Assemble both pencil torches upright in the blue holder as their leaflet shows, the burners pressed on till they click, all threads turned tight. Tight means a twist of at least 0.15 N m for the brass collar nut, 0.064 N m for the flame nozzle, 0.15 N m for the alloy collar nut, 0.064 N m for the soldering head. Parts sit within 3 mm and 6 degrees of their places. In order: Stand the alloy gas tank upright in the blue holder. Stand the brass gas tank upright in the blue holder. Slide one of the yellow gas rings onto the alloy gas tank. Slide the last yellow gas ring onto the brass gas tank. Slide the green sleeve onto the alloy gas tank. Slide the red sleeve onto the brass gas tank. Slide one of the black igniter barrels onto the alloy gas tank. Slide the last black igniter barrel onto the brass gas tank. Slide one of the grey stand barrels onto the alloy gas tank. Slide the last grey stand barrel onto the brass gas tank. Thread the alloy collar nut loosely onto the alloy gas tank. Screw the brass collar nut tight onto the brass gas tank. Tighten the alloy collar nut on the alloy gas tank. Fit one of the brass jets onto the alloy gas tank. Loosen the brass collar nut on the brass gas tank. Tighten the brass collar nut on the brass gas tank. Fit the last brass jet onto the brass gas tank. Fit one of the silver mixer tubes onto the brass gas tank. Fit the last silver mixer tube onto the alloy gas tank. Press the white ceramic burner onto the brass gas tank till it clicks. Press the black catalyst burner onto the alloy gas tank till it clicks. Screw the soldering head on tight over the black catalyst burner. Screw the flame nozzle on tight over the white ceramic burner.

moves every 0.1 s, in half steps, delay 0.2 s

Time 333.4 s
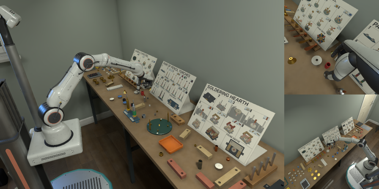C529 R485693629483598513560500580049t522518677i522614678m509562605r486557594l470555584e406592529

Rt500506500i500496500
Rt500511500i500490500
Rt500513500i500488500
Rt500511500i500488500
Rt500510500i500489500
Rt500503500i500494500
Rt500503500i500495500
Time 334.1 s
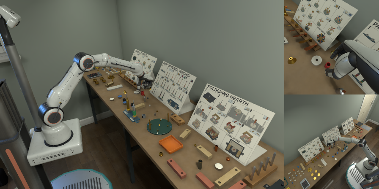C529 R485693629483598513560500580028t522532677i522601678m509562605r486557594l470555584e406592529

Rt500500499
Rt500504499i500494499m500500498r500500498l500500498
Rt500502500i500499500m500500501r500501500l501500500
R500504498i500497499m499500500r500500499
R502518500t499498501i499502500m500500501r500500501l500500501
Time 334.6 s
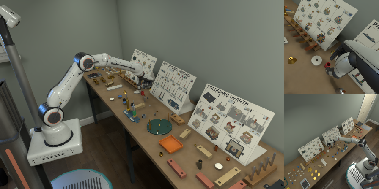C529 R485693629483598513560500580019t522537676i522593678m509562604r486557593l470555584e406592529

R502528501t499500500
R500528500t500501500
R498522499
hold
R500498498
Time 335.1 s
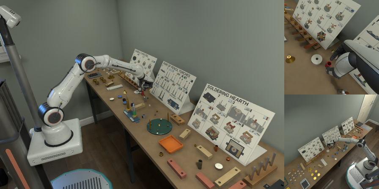C529 R485699630483598512560500580019t521538677i521594678m509562605r486557594l469555584e408594531

hold
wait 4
Rt500504500i500496500
Rt500505500
Ri500495500
Rt500504500i500495500
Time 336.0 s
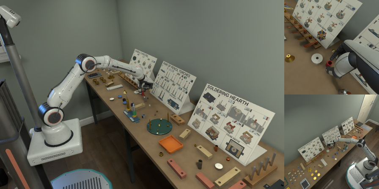C529 R485700630483598513560500580018t521539677i521594678m509562605r486557594l469555584e408594531

Rt500504500i501495500
Rt500504500i501495500
Rt500501499i500498499
Rt500504498i500495498m500500498r500500498l501501498
Rt501507498i501493498m500499495r500500496l501501496
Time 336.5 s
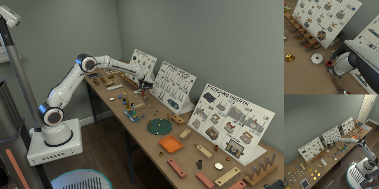C529 R485700630483598513560500580009t522545677i522588679m509562605r486557594l469555584e408594531

Rr500500496
R500492498m500500495r500500496l501501496
R500478498m500500495r500500496l501501497
R497462495r500500496l501501497
R495450487500498500500m500500496r500501496l500501497
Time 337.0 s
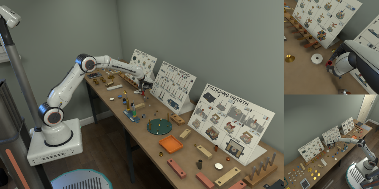C529 R485698630483598513560500580008t522545676i522587678m509562598r486557588l470557579e407594531

R489450472500494500500m500500496r500501496l500501497
R482450453500490500500
R474452434500484500500m500500496r499501496l500501497
R469446417500480500500
R466444412499480502500m500501497r499501497l500501498
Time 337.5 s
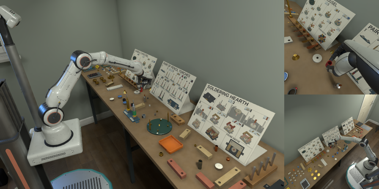C529 R481685620484598512554499584008t522545676i522587678m510562593r486558583l470558575e402585523

R464442410499480502500m500502498r500502498
R463442408497478503500
R463442406497478503500
R465444408497478505500r499502499
R464442410497478505500
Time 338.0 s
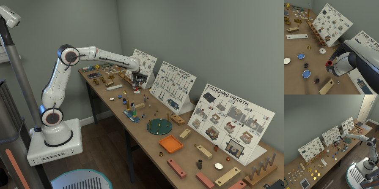C529 R472670596483598509538498593009t522545676i522587678m510564589r486560580l469559573e391573508

R466442410497478503500
R464442410497478503500
R466446413497480505500
R472456429497484505500
R479474448497486505500
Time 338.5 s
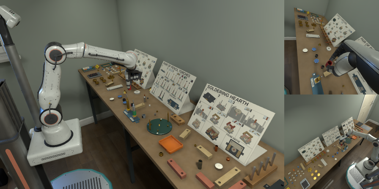C529 R463656574482598506521498598009t522545676i522587678m510564589r485561579l469560573e382568499

R486498466497490503500
R493516481497494503500
R498528490
R499528496
R498516499
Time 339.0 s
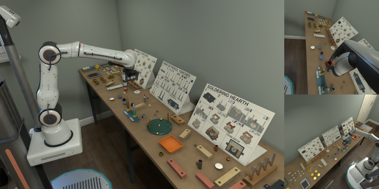C529 R459654564480598503513499599009t522545676i522587678m510564589r485561579l469560573e378566495

hold
hold
R500498498
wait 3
R501514498
R503534497502500501500
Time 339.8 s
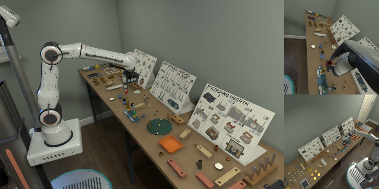C529 R459657564479598503513500599009t522545676i522587678m510564589r485561579l469560573e379567495

R502550500
R500556498
R498546499
R500534498
R500526498
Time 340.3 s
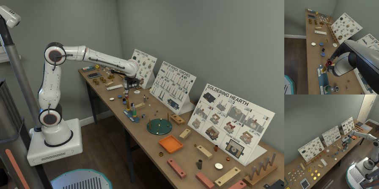C529 R459668564478598503512499599009t522545676i522587678m510564589r485561579l469560573e383568496

R500526498
R498538499
R498550499
R498558499
R500558498
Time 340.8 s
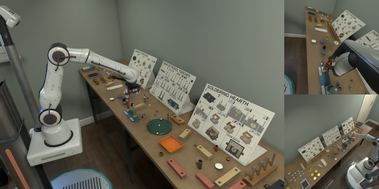C529 R459678564478598503512499599009t522545676i522587678m510564589r485561579l469560573e386569498

R500544498
R498528499
R498512499
hold
hold
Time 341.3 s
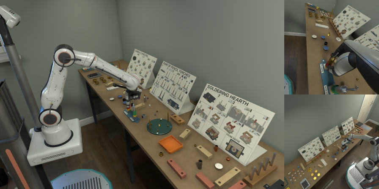C529 R459690564478598504512499599009t522545676i522587678m510564589r485561579l469560573e392572500

R500498498t501505499i500495499
Rt500502500i500498500
Rt500499500i500501500l500500501
R498494499t500499500i500501500l500500501
R498474499t500498500i500502500l501500500
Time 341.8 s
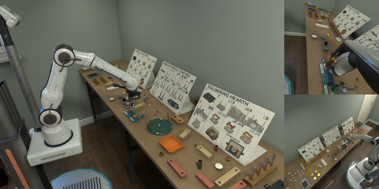C529 R459690564479598504513499599010t522544677i522587679m510564589r485561579l469560573e392572499

R498450499t500498500i500502500l501500500
R500426498t500495500i500506500m500499502r500499502l501499501
R500408498i499505500m499501505r500500505l500499502
R498400499m499500507r500499506l500498504
R498404499m500496508r501495507l501497508
